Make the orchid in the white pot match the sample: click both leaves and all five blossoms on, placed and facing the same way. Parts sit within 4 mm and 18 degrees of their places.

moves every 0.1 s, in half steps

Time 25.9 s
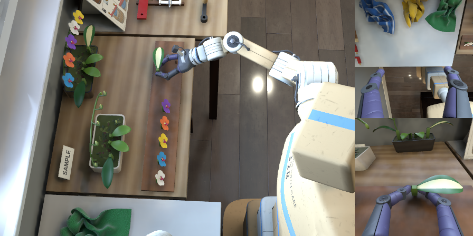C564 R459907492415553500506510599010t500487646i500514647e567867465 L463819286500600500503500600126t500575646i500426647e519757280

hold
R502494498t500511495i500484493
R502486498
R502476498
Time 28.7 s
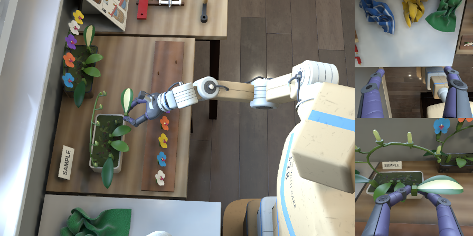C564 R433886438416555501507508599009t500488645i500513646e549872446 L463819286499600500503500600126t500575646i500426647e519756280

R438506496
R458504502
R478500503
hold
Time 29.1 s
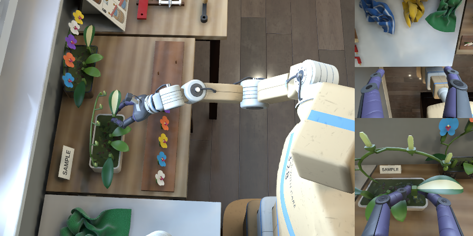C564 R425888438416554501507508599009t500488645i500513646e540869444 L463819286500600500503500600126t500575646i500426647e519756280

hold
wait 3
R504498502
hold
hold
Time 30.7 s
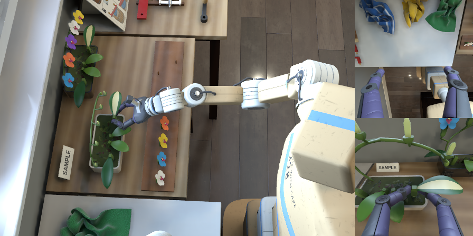C564 R424892438416554503508507599009t500488645i500513646e541869444 L463819286500600500503500600126t500575646i500426647e519756280

R504514498
R502510500
hold
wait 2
R502496500t500508497i500488495
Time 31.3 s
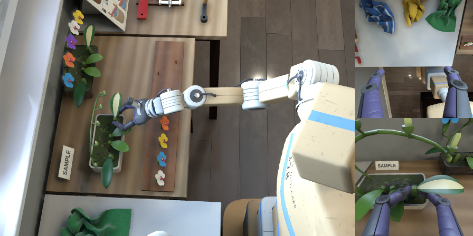C564 R424895438416554503508507599009t500488645i500513646e541870444 L463819286500600500503500600126t500575646i500426647e519756280

R502492500498500502500t500503499i500496499
R506492500494500502500t500499500i500501500
R512490501490498503500t500498500i500502500
R522486499488498503500
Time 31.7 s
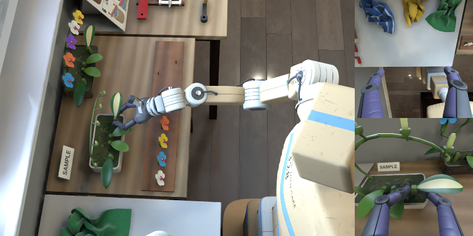C564 R426893438415553500507512599013t500485646i500515646e542870444 L463819286500600500503500600126t500575646i500426647e519756280

R532478498488498503500
R544468497e527508512
R548462497502500502500t500499500
R538468496514500505500t500498500i500501500
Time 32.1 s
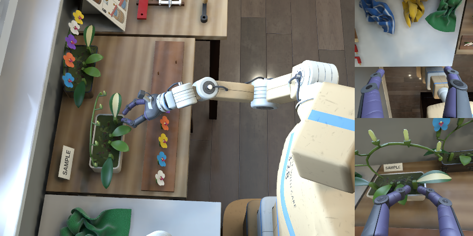C564 R434887438414551499507514599014t500485646i500515646e549873446 L463819286500600500503500600126t500575646i500426647e519756280

R522482495522500507500
R512492497522500507500i500501501
R508496496518500507500i500501501
Rt500499500
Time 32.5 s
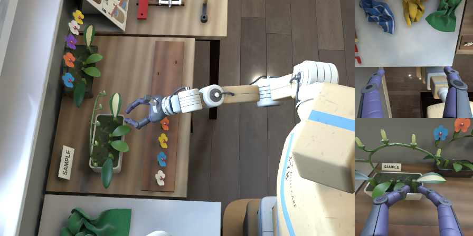C564 R436886437412547505506501600017t500483646i500517647e553873448 L463819286500600500503500600126t500575646i500426647e519756280

R504496498504500502500
R502496498
hold
hold
hold
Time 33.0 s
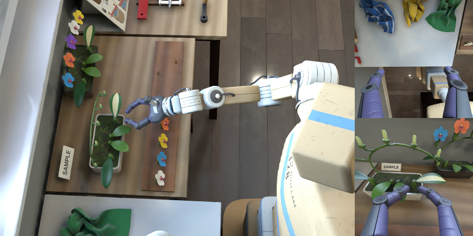C564 R436886438412547505506500600018t500483646i500517647e554873448 L463819286500600500503500600126t500575646i500426647e519756280

R488498495
R473498490
R457498485
R449500483
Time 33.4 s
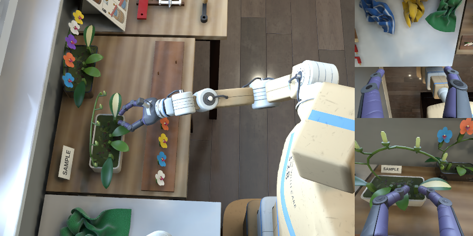C564 R429886436412547505506500600018t500483646i500517647e549872446 L463819286500600500503500600126t500575646i500426647e519756280

R461510486
R479520491500502500500
R494524496
R500524498
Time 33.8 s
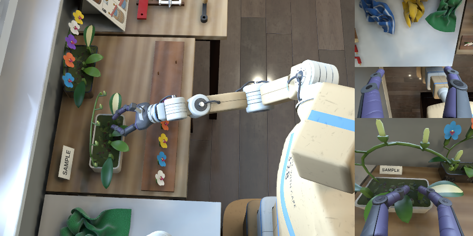C564 R425890434412546506507500600017t500483646i500516646e543871443 L463819286499600500503500600126t500575646i500426647e519756279

R504526500e498500502
R506536500
R506542500i500501501
R508544498
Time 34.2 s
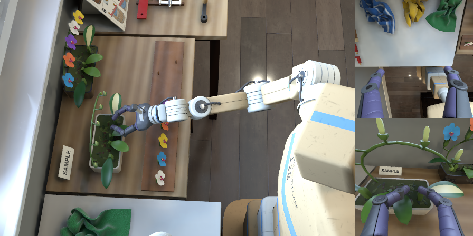C564 R424891434410543507507499600016t500483646i500515645e543871443 L464819286499600500503500600126t500575646i500426647e519757280

R508544498i500502502
Ri500502502
hold
Ri500503502
R508540498i500503503
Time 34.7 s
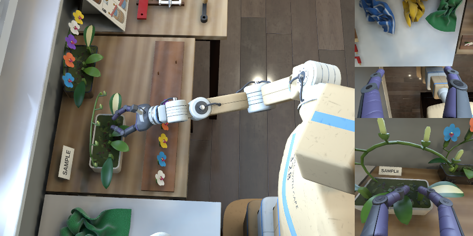C564 R424891434410543507507498600017t500483646i500516645e543871443 L464819285499600500503500600126t500575646i500426647e518757280

R508528498
R506512498
R504488494
R503468480
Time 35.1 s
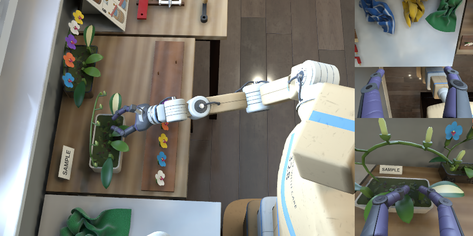C564 R424890433412547507507499600020t500483646i500519648e543871443 L463819286500600500503500600126t500575646i500426647e518757280

R499466448
R499480416i500499499e476494467
R500492406i500498498
R497496412
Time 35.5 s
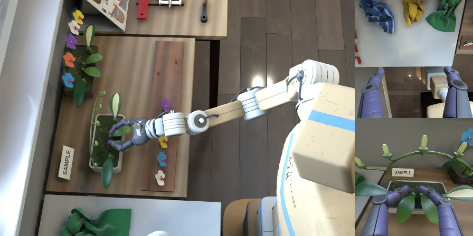C564 R424887417412547506507500600018t500483646i500517647e539871437 L463819286499600500503500600126t500575646i500426647e519756280

R498508438
R500518462
R503524484
R502526494
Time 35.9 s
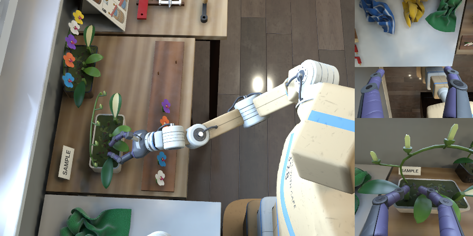C564 R423890410412546506507500600018t500483645i500517646e537871431 L463819286500600500503500600126t500575646i500426647e519756280

R504526498
R506534500t500499501
R508540502
R508544504t500497502
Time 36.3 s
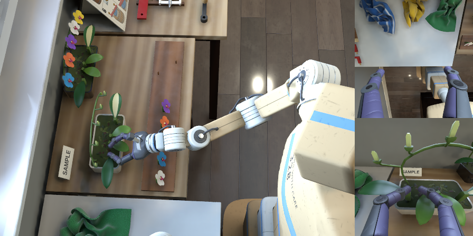C564 R423891409410543505507502600014t500486644i500517646e538871430 L464819286499600500503500600126t500575646i500426647e519757280

R508544504t500495502
Rt500495502
Rt500494503
hold
R510538507t500488504i500505501
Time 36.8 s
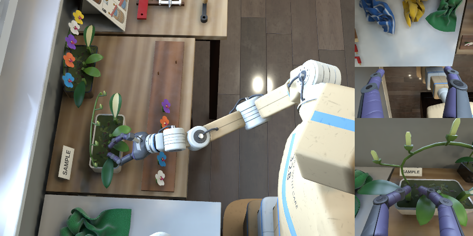C564 R422891409410543505507503600015t500486644i500517646e538871430 L464819286499600500503500600126t500575646i500426647e518757280

R508524506t500486504e498498508
R510506507t500485503i500504500
R518484509506498494500t500485503
R531468518504498500500
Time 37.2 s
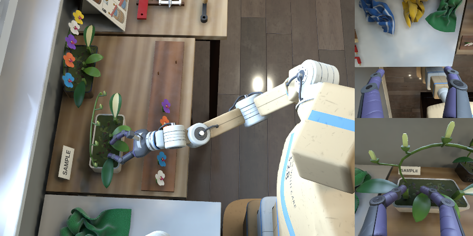C564 R424890411411546506507501600032t500472647i500521647e538871432 L463819286500600500503500600126t500575646i500426647e518757280

R556468537503500510500
R579484557503500516500t500504499
R590498565503500518500t500508498e594516574
R590502569501500518500t500508498
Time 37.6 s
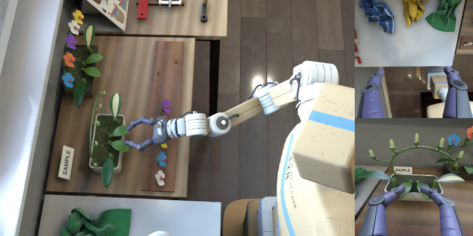C564 R440887422407536506507500600030t500475647i500521646e553875443 L464819286500600500503500600126t500575646i500426647e519756280

R588504567501498518500
R590504567501500518500
R590506567501500520500
R590510565501500518500
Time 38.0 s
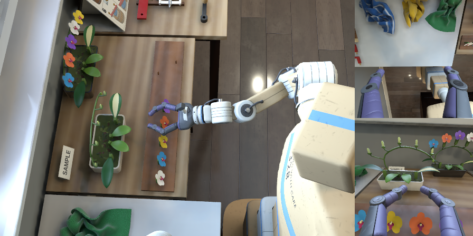C564 R458888436403524506506501600027t500477646i500521646e574873457 L463819286500600500503500600126t500575646i500426647e519756280

R590520565501500512500e585460555
R584526563
R577532559
R569532550
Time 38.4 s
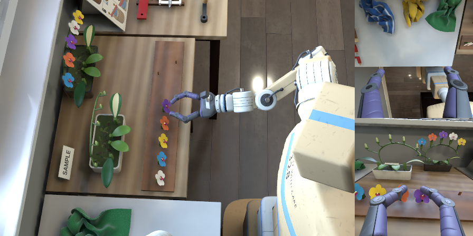C564 R475894449402521505506501600027t500477646i500521646e590864468 L463819286500600500503500600126t500575646i500426647e519757280

R554526539
R539518526
R519508513
hold
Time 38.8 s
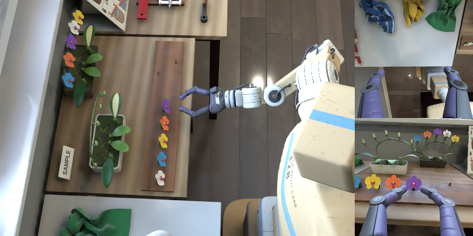C564 R482898454402521506506500600027t500477646i500521646e596859470 L463819286500600500503500600126t500575646i500426647e519757280

hold
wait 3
R502496496
hold
hold
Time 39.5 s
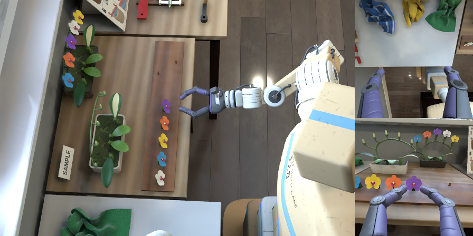C564 R482898454402521506506500600027t500477646i500521646e596860470 L463819286500600500503500600126t500575646i500426647e519757280

hold
R492512498
R482528499
R470542500
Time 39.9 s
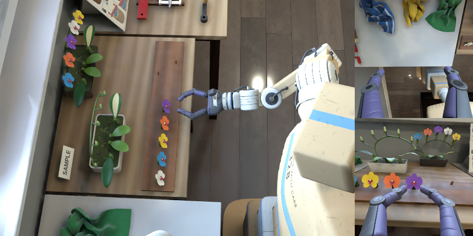C564 R479902454402521506506500600027t500477646i500521646e595862468 L463819286500600500503500600126t500575646i500426647e519757280

R462548500500502500500
R456538499
R454524501
R458510502
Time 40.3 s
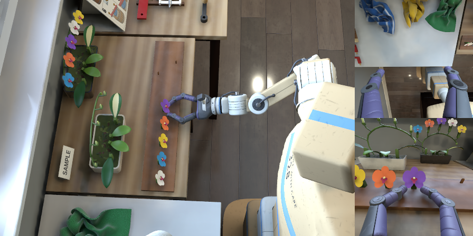C564 R469910454402520507507500600028t500477646i500521646e587868463 L463819286500600500503500600126t500575646i500426647e519757280

R466502500
R482496499
R494496500
hold
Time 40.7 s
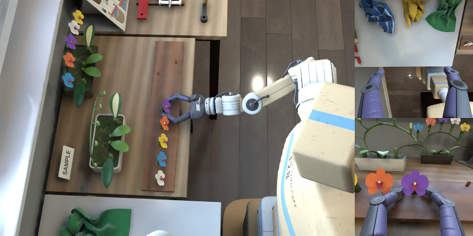C564 R465910454402521507507500600028t500477646i500521646e583870462 L463819286500600500503500600126t500575646i500426647e519757280

hold
Rt500505500i500495500
hold
Rt500505500
Rt500505500i500495500
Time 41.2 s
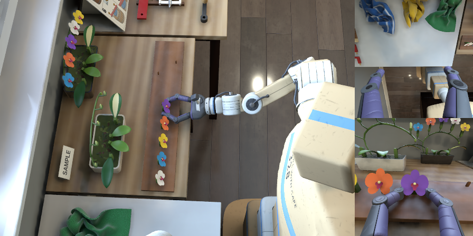C564 R465910454402521507507500600019t500482646i500517646e582870462 L463819286500600500503500600126t500575646i500426647e519757280

Rt500505500i500495500
Rt500505500
Rt500505500i500495500
Rt500502499i500496498
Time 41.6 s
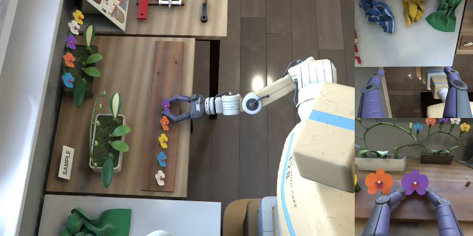C564 R465910454402521507507500600011t500487646i500515647e583870462 L463819286500600500503500600126t500575646i500426647e519757280

Rt500506497i500489495
Rt500510495i500482492
R502496498t500511495
R502488498t500511495
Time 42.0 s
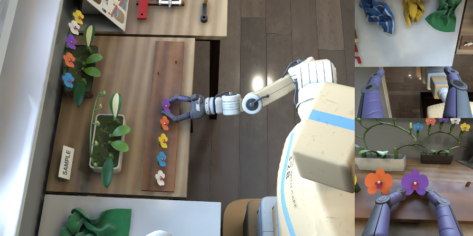C564 R465910455402521507507500600009t500487646i500513646e582870462 L463819286500600500503500600126t500575646i500426647e519757280

R504478498e499492514
R504472498i500483492
R502470498
R500466498
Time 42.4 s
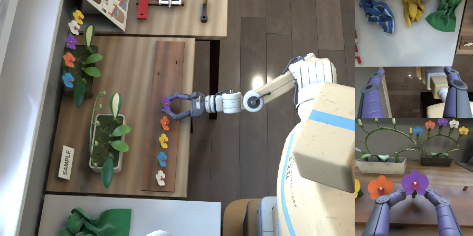C564 R465905455402521507507500600009t500488645i500513646e583868465 L463819286500600500503500600126t500575646i500426647e519757280

R500468498
R502478498
hold
hold
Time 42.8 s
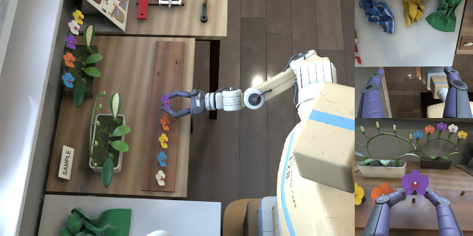C564 R465901454402521507507500600009t500488645i500513646e584866466 L463819286500600500503500600126t500575646i500426647e519757280

hold
R502480498
R500460498
R494436492
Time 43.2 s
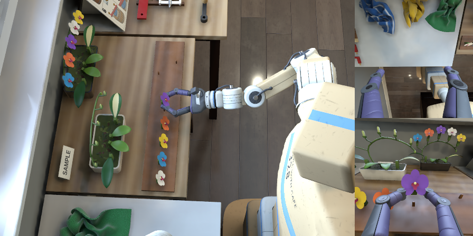C564 R465896454402521507507500600009t500488645i500513646e584865467 L463819286500600500503500600126t500575646i500426647e519757280

R485420481502500500500
R470414464
R455420449502502502500e449518485
R445426439
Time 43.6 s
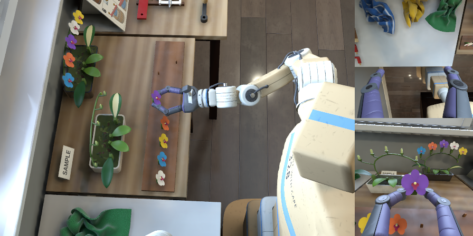C564 R458880446402520508508500600009t500488645i500513646e579866468 L463819286500600500503500600126t500575646i500426647e519757280

R440430432500504500500
R442434430
R442434428500502500500
R442436432502502500500
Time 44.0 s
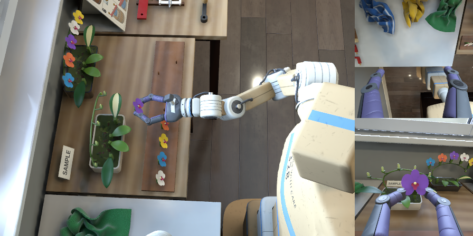C564 R445867432403521510510500599009t500488645i500513646e562873455 L463819286500600500503500600126t500575646i500426647e519757280

R438436434
R431446444500502500500
R424460457500502500500e411478447
R421474477e424472463
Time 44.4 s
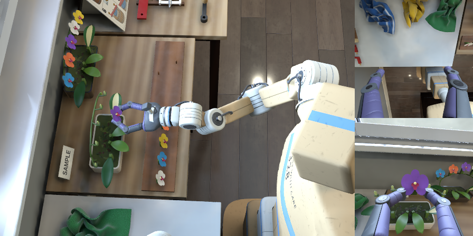C564 R429857422403521512512499599009t500488645i500513646e543872441 L463819286499600500503500600126t500575646i500426647e519757280

R424488492e439472474
R438496500e455476479
R458500504e469482486
R480500505e482490495
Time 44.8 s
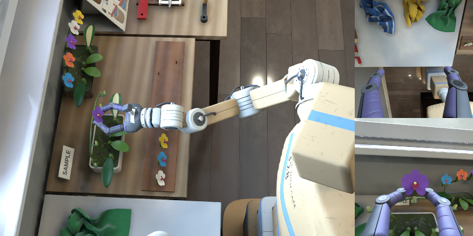C564 R417857422403521512512499599009t500488645i500513646e534867437 L463819286500600500503500600126t500575646i500426647e519756279

R494500502500500500500
R502498500
hold
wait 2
R504498502
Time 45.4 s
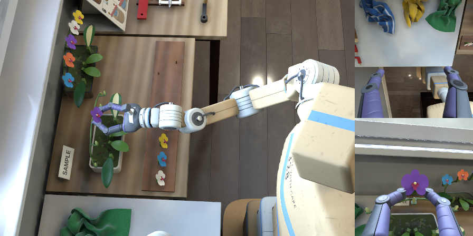C564 R417857422403521512512499599009t500488645i500513646e533867437 L463819286500600500503500600126t500575646i500426647e519756280

hold
hold
hold
R502506500
R504516500
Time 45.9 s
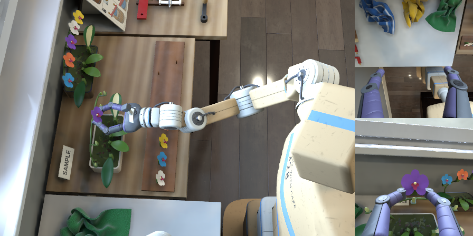C564 R417858422403521512512499599009t500488645i500513646e533867437 L463819286500600500503500600126t500575646i500426647e519756280

R504518500
R502516500
R502516500
R502514498
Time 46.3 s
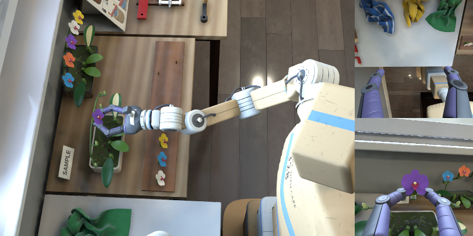C564 R417862422403521512512499599009t500488645i500513646e535868436 L463819286500600500503500600126t500575646i500426647e519756280

R504512498
R504510500
R502506500
hold
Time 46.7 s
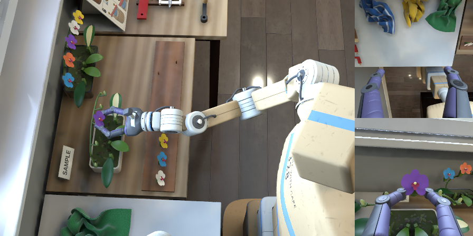C564 R417865422403521512512499599009t500488645i500513646e536869436 L463819286500600500503500600126t500575646i500426647e519756280

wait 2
Rt500505498i500491497
Rt500499500i500499500
Rt500498500i500502500
Rt500496500i500504500
Rt500493500i500507500
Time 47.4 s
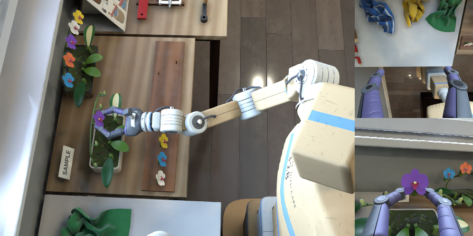C564 R417865422403521512512499599015t500484646i500516646e536869436 L463819286500600500503500600126t500575646i500426647e519756280

Rt500493500i500507500
Ri500505500
hold
R504496500
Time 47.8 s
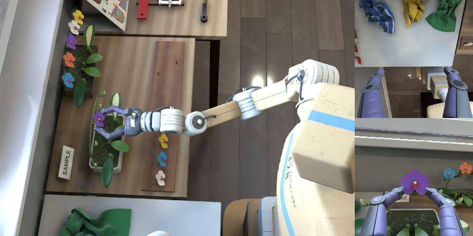C564 R417865422403521512512499599027t500478646i500521646e536869436 L463819286500600500503500600126t500575646i500426647e519756280

R506498500
R514498499
R528498498
R544498497
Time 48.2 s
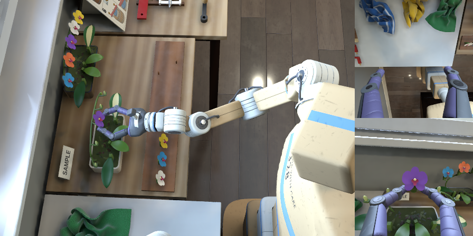C564 R421865422403521512512499599027t500478646i500522646e538870437 L463819286500600500503500600126t500575646i500426647e519756280

R560498496e535516514
R569508486e541518510
R574524470e548524497
R577538458500498500500
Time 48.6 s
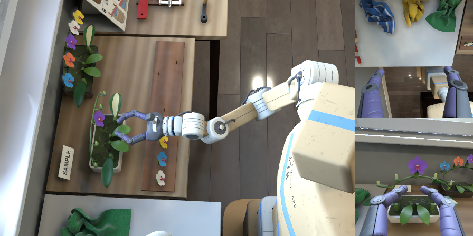C564 R435869417403521511511499599027t500478646i500522646e547874438 L463819286500600500503500600126t500575646i500426647e519756279

R577546450
R577548448500498502500
R579550447500498502500
R577550446
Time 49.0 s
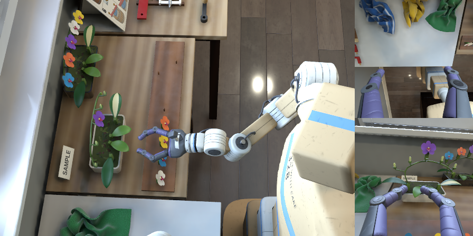C564 R451879407403521509509499600027t500478646i500522646e560879433 L463819286500600500503500600126t500575646i500426647e519757280

R577550446500498500500e558512475
R575548448500496500500
R575548448
R573546450498498502500
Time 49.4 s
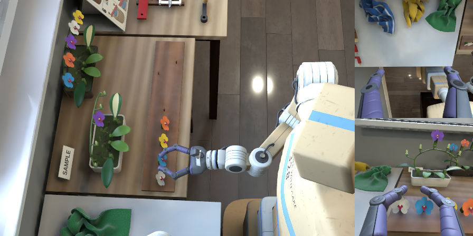C564 R467890396403521507507499600027t500478646i500522646e573881428 L463819286500600500503500600126t500575646i500426647e519757280

R569544452
R556536463500498500500
R542526472
R525514483500498500500
